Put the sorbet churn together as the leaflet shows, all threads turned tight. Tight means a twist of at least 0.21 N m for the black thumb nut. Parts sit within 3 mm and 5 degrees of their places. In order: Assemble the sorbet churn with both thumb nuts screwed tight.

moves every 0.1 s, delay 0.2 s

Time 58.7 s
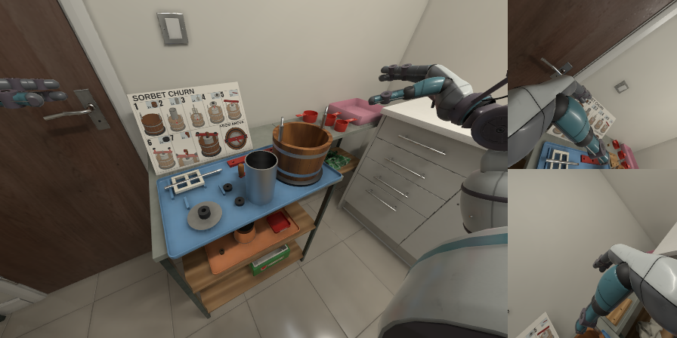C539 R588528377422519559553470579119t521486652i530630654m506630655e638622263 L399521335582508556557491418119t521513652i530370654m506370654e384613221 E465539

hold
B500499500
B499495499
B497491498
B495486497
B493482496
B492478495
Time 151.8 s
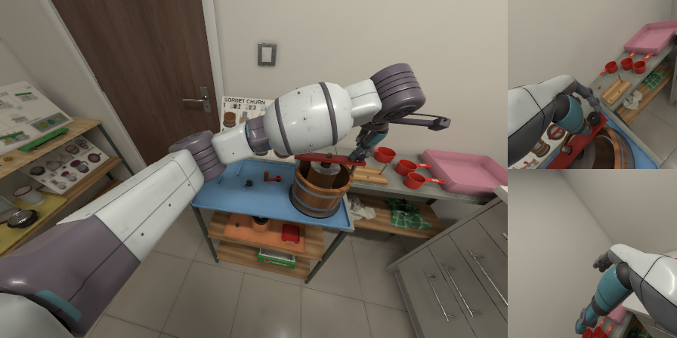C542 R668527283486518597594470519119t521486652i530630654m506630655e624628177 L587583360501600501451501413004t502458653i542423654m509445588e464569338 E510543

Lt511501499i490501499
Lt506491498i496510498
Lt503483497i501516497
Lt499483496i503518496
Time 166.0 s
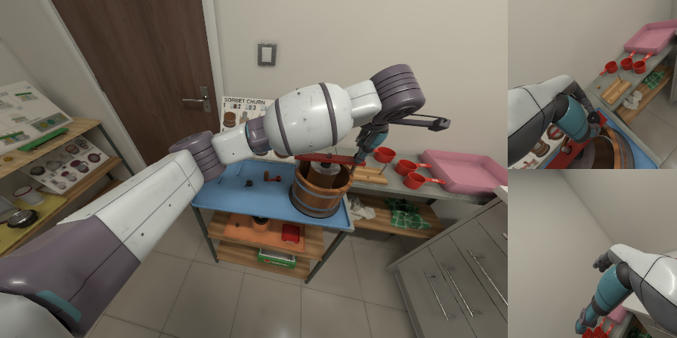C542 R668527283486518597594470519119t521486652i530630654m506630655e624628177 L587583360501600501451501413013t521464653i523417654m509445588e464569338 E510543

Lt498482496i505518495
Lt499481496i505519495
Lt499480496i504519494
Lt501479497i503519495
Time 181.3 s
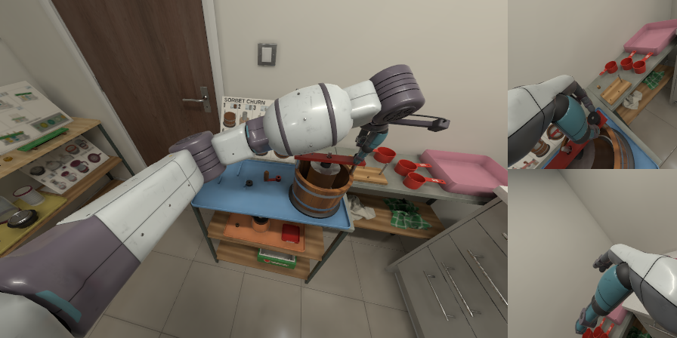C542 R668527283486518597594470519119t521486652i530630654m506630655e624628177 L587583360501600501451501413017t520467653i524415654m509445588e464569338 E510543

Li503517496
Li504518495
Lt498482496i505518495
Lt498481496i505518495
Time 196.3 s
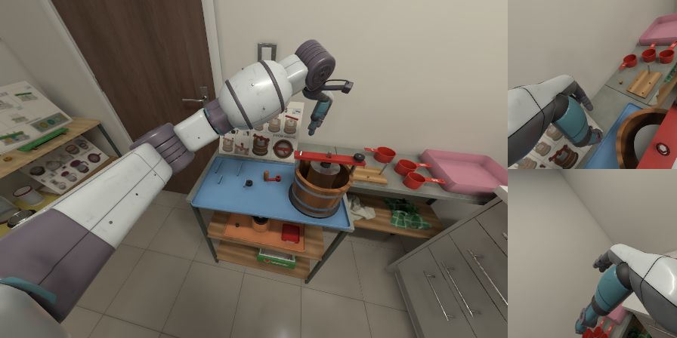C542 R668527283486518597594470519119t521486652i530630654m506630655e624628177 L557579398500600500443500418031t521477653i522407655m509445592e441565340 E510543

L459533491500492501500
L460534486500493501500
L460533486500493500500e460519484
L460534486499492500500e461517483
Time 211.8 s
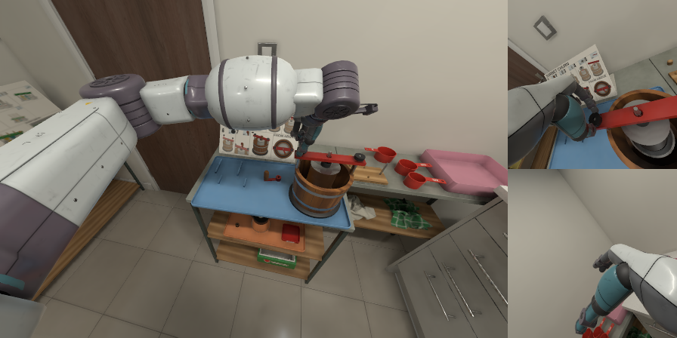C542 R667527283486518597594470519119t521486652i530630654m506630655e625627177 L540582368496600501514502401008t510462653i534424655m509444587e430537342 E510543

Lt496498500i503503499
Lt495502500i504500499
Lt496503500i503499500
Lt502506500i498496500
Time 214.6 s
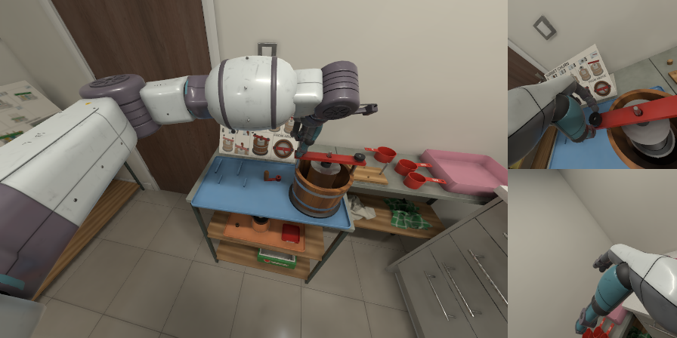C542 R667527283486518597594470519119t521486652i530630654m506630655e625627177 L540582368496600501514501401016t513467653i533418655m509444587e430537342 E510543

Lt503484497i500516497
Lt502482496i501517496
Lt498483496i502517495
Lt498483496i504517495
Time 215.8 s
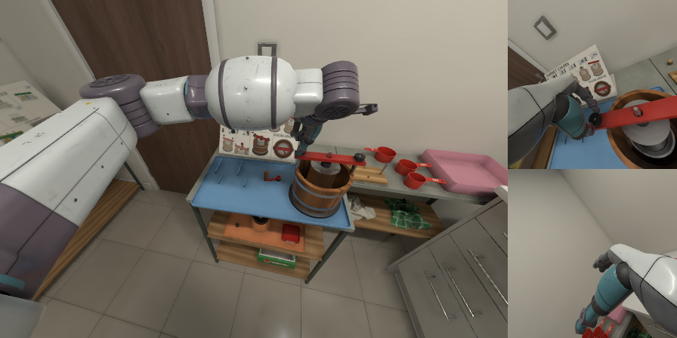C542 R667527283486518597594470519119t521486652i530630654m506630655e625627177 L540582368496600501514502401004t508459653i538425655m509444587e430537342 E510543

Lt495503500i504499499
Lt497504500i502498499
Lt503507500i496494500
Lt511510500i488491500
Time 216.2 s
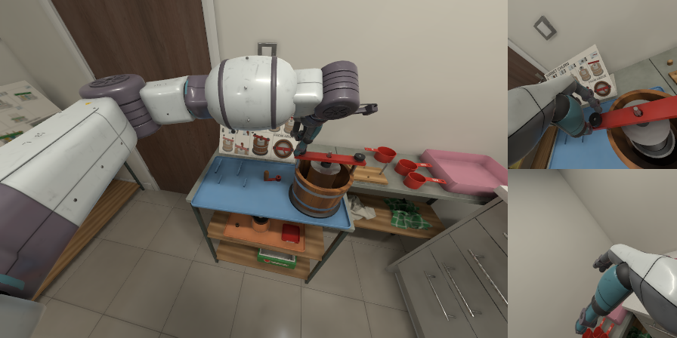C542 R667527283486518597594470519119t521486652i530630654m506630655e625627176 L540582368496600501514502401003t502459652i543427655m509444587e430537342 E510543

Lt517509500i484492500
Lt515505500i486496500
Lt509497499i492504499
Lt504488498i498513498
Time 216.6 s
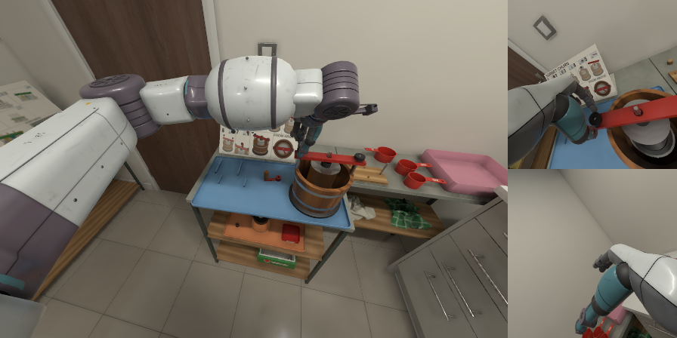C542 R667527283486518597594470519119t521486652i530630654m506630655e625627177 L540583368496600501514501401018t516469653i529417655m509444587e430537342 E510543

Lt503482497i501518496
Lt499483497i503517496
Lt498483496
Lt497482496i504517495
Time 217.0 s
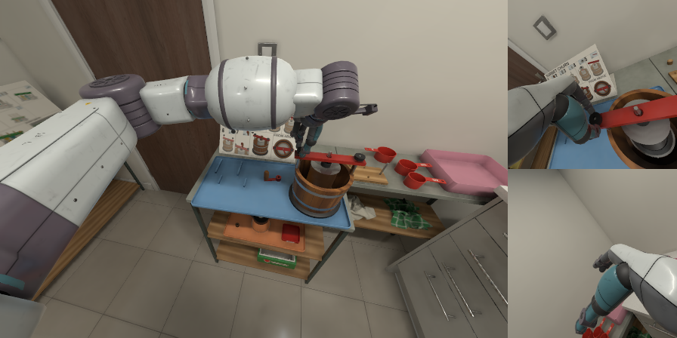C542 R667527283486518597594470519119t521486652i530630654m506630655e625627177 L540582368496600501514501401014t521467653i524421655m509444587e430537342 E510543

Lt498482496i504517495
Lt499481496i505518494
Lt500480497i505519495
Lt501480497i503519495
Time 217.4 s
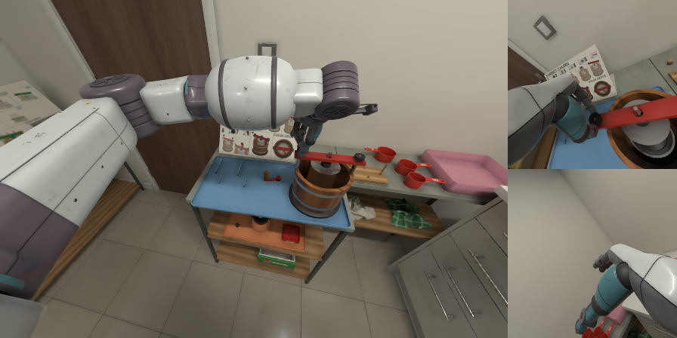C542 R667527283486518597594470519119t521486652i530630654m506630655e625627176 L540582368496600501514502401011t514464653i528422655m509444587e430537342 E510543

Lt502480498i500519495
Lt504481497i497519494
Lt497498500i503504499
Lt496502500i504501499
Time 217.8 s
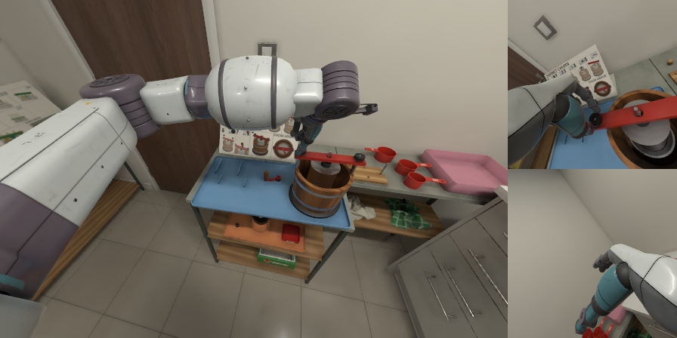C542 R667527283486518597594470519119t521486652i530630654m506630655e625627177 L540582368497600501514502401003t507458653i539426655m509444587e430537342 E510543

Lt496504500i503499499
Lt501506500i499496500
Lt508509500i491492500
Lt515510500i485491500
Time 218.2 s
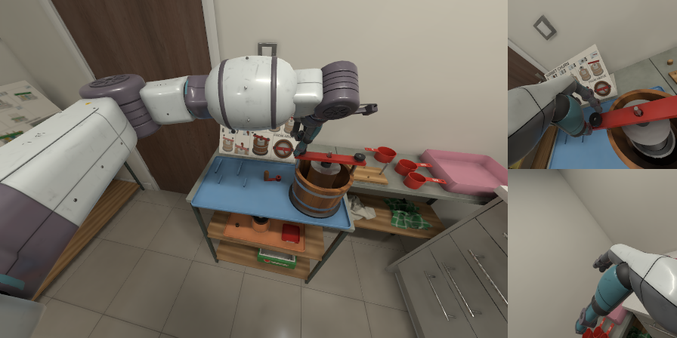C542 R667527283486518597594470519119t521486652i530630654m506630655e625627176 L540583368496600501514501401004t502460653i543426654m509444587e430537342 E510543

Lt516508500i484493500
Lt512501500i490500500
Lt506491498i496510498
Lt503483497i500517497
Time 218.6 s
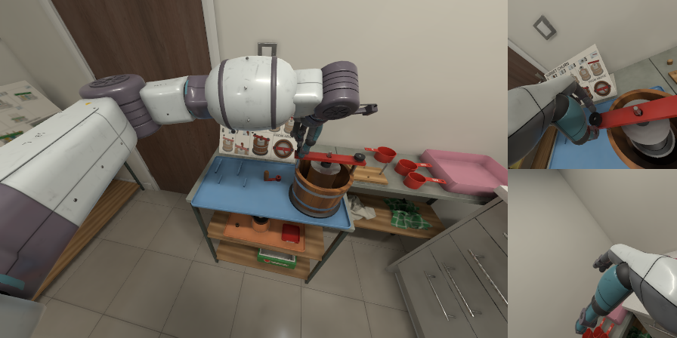C542 R667527283486518597594470519119t521486652i530630654m506630655e625627177 L540583368496600501514501401019t519470653i526416655m509444587e430537342 E510543

Lt499482496i502518496
L500500500t498483496
Lt498483496i504517495
Lt498482496i505517494
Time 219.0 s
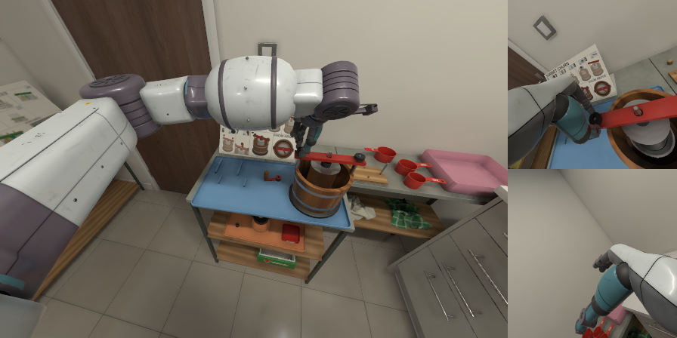C542 R667527283486518597594470519119t521486652i530630654m506630655e625627177 L540582368496600501514502401014t521467653i524421655m509444587e430537342 E510543

Lt498481496i505518494
Lt498480496i504518494
Lt500479497i503519495
Lt501479497i501519495
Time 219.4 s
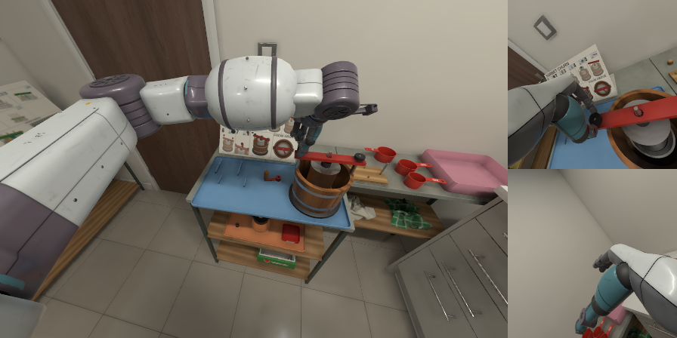C542 R667527283486518597594470519119t521486652i530630654m506630655e625627176 L540583368496600501514502401011t513464652i531423655m509444587e430537342 E510543

Lt503480498i499520495
Lt497497500i503505499
Lt496500500i503502499
Lt496503500i504499499
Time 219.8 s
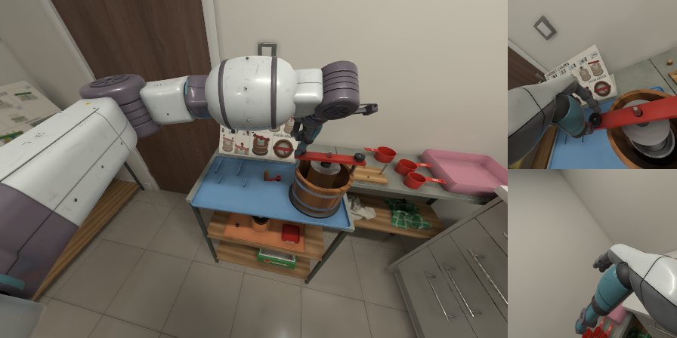C542 R667527283486518597594470519119t521486652i530630654m506630655e625627177 L540582368497600501514502401002t506457653i540427655m509444587e430537342 E510543

Lt498504500i501498499
Lt505508500i495494500
Lt513510500i487491500
Lt517509500i483492500
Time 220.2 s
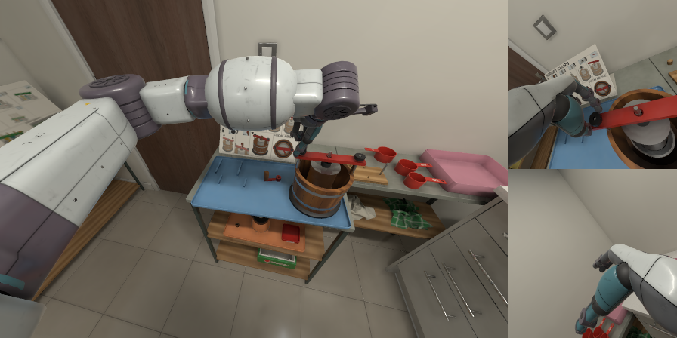C542 R667527283486518597594470519119t521486652i530630654m506630655e625627176 L540583368496600501514501401006t502461653i543425654m509444587e430537342 E510543

Lt514504500i487497500
Lt508495499i494506499
Lt504486497i499515497
Lt502482496i501518496
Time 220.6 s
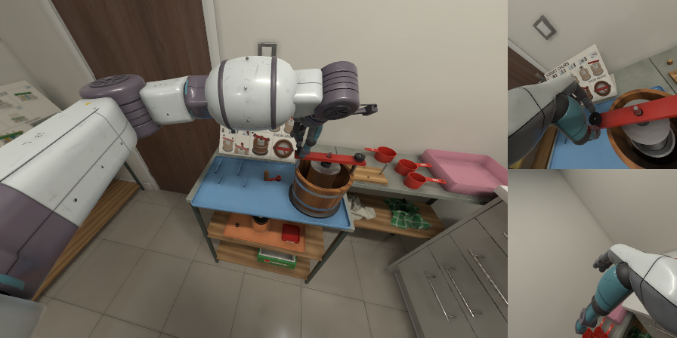C542 R667527283486518597594470519119t521486652i530630654m506630655e625627177 L540583368496600501514501401018t521469653i525417655m509444587e430537342 E510543

Lt498483496i502517496
Lt498483496i504517495
Lt498482496i505517495
Lt498481496i505517494
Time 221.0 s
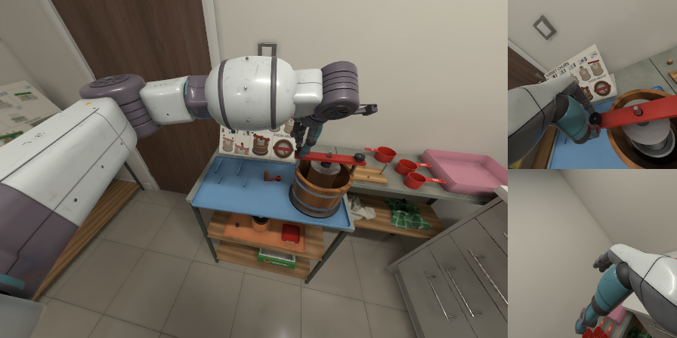C542 R667527283486518597594470519119t521486652i530630654m506630655e625627177 L540583368496600501514502401014t520467653i524421655m509444587e430537342 E510543

Lt498480496i504518494
Lt499479497i503519495
Lt501479497i502519495
Lt503480498i500519495
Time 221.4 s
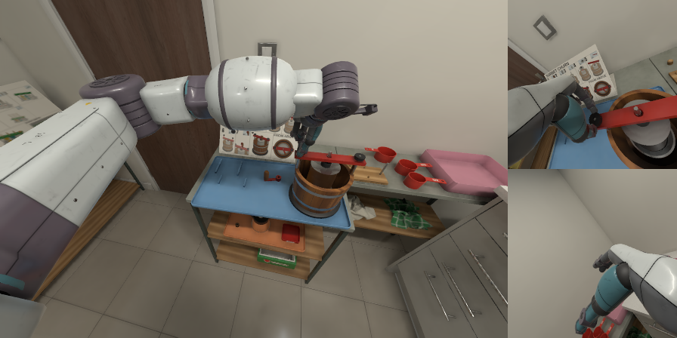C542 R667527283486518597594470519119t521486652i530630654m506630655e625627176 L540583368496600501514502401009t512463652i532423655m509444587e430537342 E510543

Li497519494
Lt497499500i503503499
Lt495502500i504500500
Lt496503500
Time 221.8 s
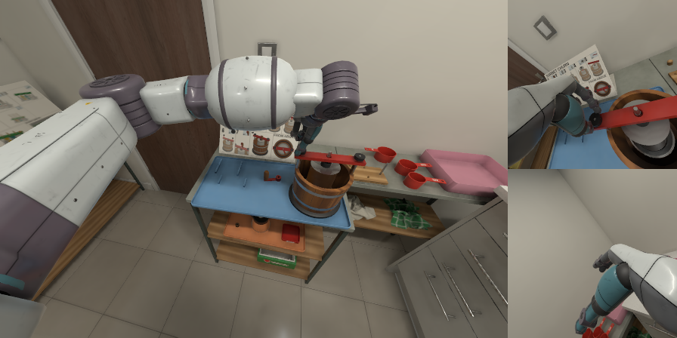C542 R667527283486518597594470519119t521486652i530630654m506630655e625627177 L540582368497600501514502401001t506457653i540427655m509444587e430537342 E510543

L500501500t501506500i497496500
Lt510509500i490492500
Lt516510500i484491500
Lt516508500i485494500
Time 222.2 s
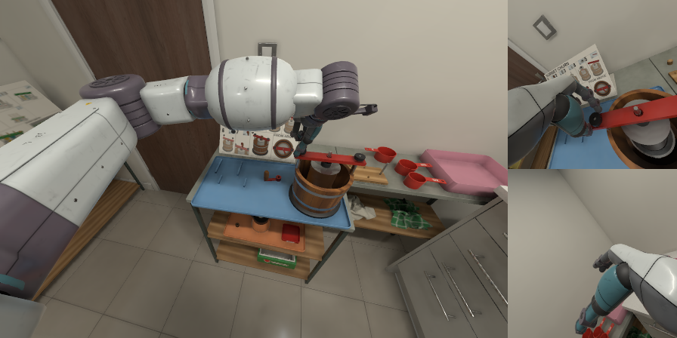C542 R667527283486518597594470519119t521486652i530630654m506630655e625627177 L540583368496600501514501401007t504462653i541424655m509444587e430537342 E510543

Lt510499499i491502499
Lt505489498i497511497
Lt503482497i501517496
L500500500t499482496i502517496
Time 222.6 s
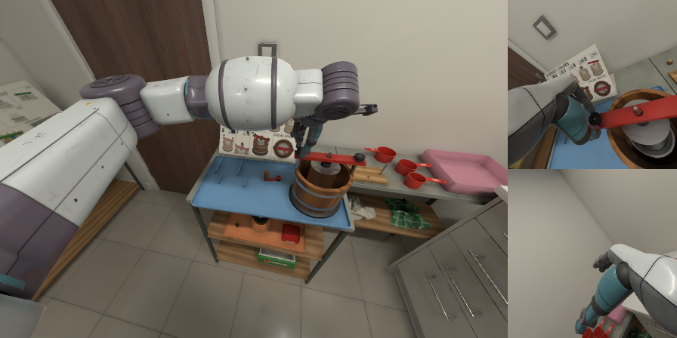C542 R667527283486518597594470519119t521486652i530630654m506630655e625627177 L540583368496600501514501401017t521469653i524419655m509444587e430537342 E510543

Li503517496
Lt498482496i504517495
Lt498481496i505517495
Lt498480496i505518494
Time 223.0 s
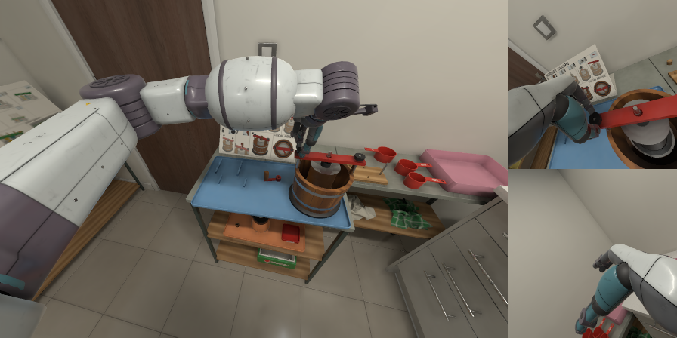C542 R667527283486518597594470519119t521486652i530630654m506630655e625627177 L540583368496600501514502401014t519467653i525421655m509444587e430537342 E510543

Lt498479496i504519494
Lt499479496i502519494
Lt501479497i501520495
Li499520495
